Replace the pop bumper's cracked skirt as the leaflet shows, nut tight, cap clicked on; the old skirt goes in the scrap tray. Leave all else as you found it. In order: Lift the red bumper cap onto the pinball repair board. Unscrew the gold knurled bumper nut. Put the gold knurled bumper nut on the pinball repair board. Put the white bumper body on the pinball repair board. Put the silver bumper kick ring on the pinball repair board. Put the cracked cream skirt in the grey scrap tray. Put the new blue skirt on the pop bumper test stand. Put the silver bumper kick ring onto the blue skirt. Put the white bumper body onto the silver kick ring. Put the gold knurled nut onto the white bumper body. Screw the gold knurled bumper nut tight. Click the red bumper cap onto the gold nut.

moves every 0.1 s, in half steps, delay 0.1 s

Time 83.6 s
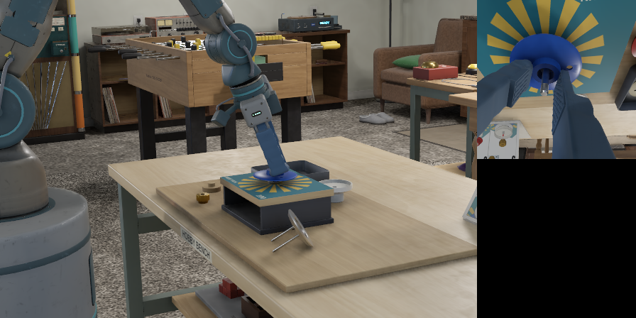C513 R518592622533594511497489599030e441458591

R498502498
hold
hold
R500498500500500500510
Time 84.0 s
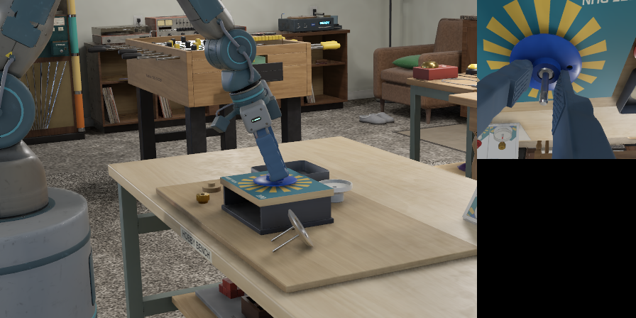C513 R519593622534593512497489599030e442458591

R500498500500500500507
hold
R498498498
hold
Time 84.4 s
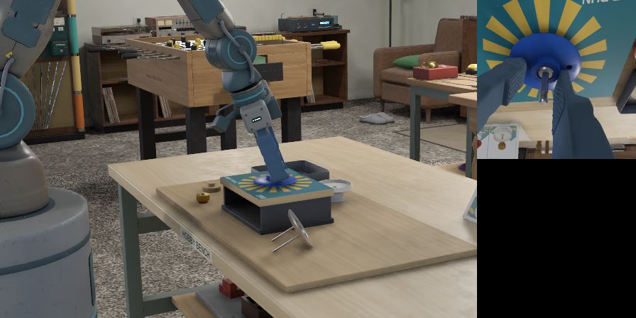C513 R519593622534593512497489599037e442458591

hold
R498496500
R498484502
R499468504
R498446502
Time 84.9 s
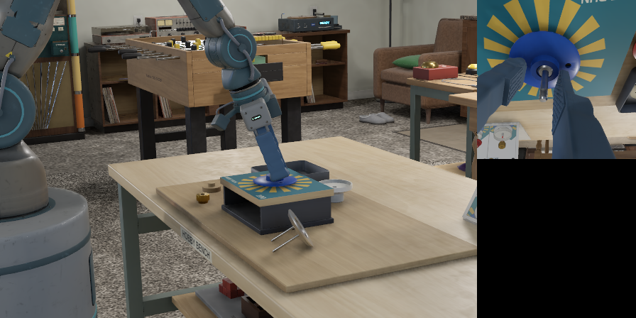C513 R519590622534593512497489599037e440457591

R500432500500500500540
R499428494501500506540
R502436486500500512540
R509460466500500522540
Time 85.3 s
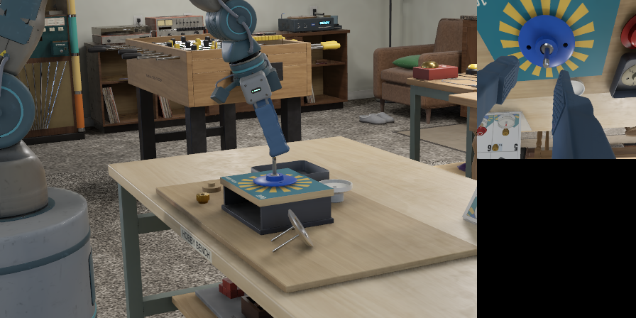C513 R519576621530595512498489599069e432453587

R516488447499500531521
R523518427501500542500
R523536417500500553500
R521550416500500561500
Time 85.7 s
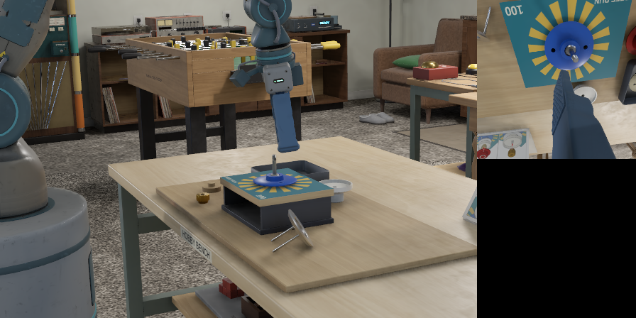C513 R522577610508599512500488599090e440456585

R519554418498500563500
R517556420498500563500
R515556420499500559500
R512558427500500549500
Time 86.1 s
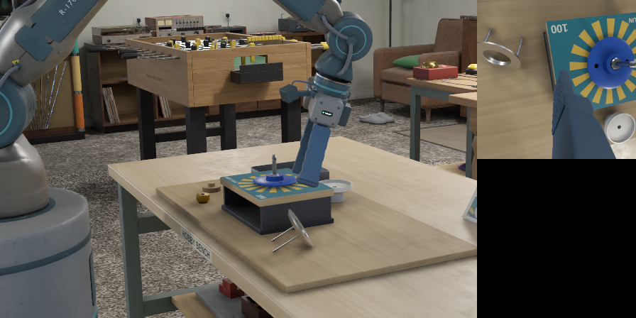C513 R527588593464593512505489599090e467474580

R508554438498498539500
R498544462498498525500
R489532484498500512500
R489514496
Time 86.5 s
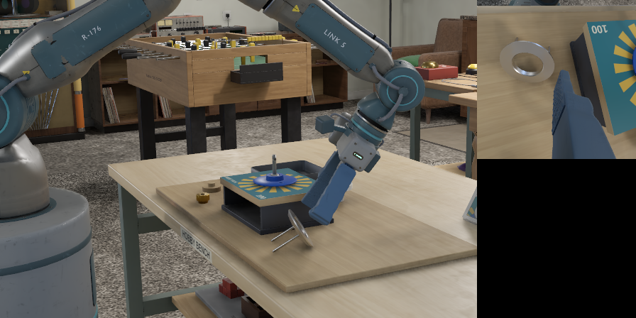C513 R528600582442581511507491599090e485496574

R494504499
hold
hold
R498498502
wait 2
R497498505
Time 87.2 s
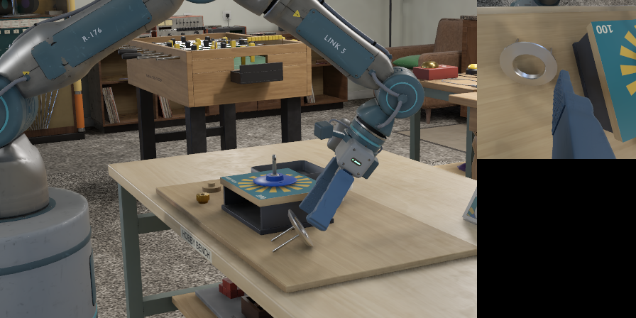C513 R528601582442581511507492599090e485496574

hold
hold
hold
R492502499
R488508500
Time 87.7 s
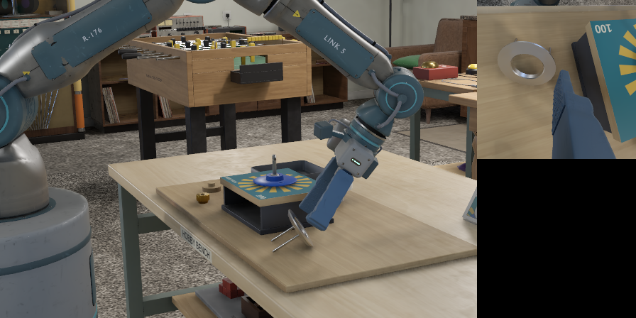C513 R528601582442581511507492599090e485496574

R480518503
R479524505
R480522503
R486514500
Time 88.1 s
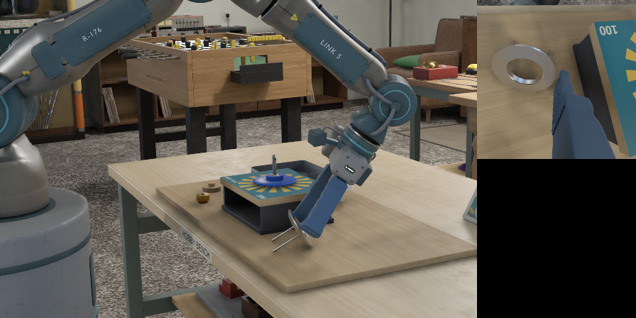C513 R525604582442581511507492599090e485496574

R490506500
hold
hold
hold
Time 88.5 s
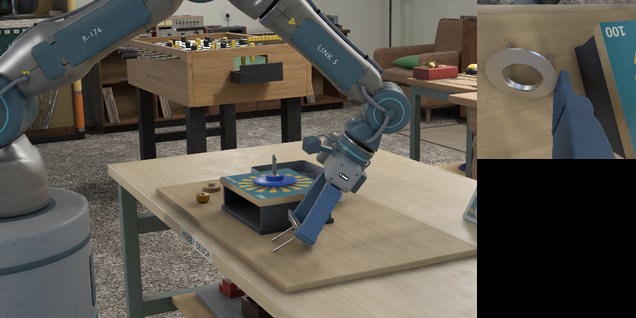C513 R523607582442581511507492599090e485496574

R498498500500500500460
R498498500500500500460
R498498500500500500460
R498496500500500500460
R498496500500500500490
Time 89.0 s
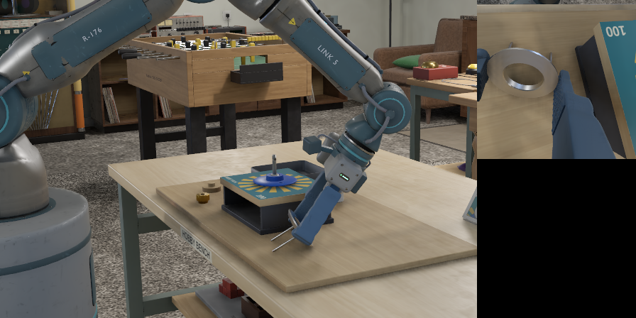C513 R523607582442581511507491599072e485496574

R498496500500500498490
R498488502500498498490
R498470502499498496500
R497446507500496488500
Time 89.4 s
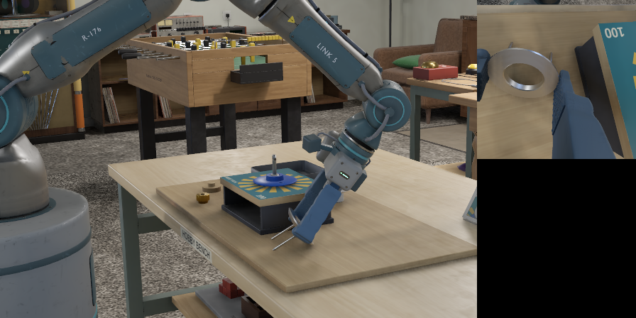C513 R523605582443581510506491599072e484494575

R496418513502492475500
R492402528502486463500
R489398544503482453500
R486408561506480448500
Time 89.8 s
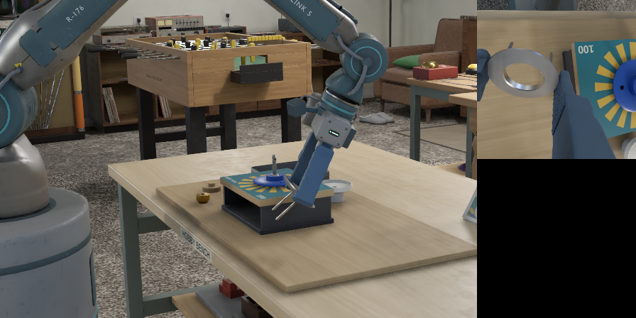C513 R523589586459591508497490599072e473479576

R484416574509478444500
R481428584511478443500
R477434595513480443500
R474444601516480447500
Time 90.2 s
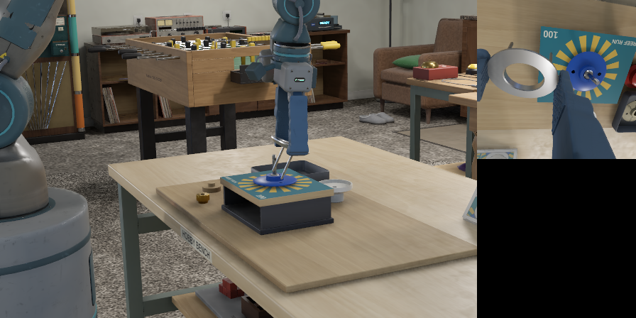C513 R519572605501599512475489596072e439455582

R472452604516480451500
R475470593516484461500
R480496576512490472500
R486528549509494482500
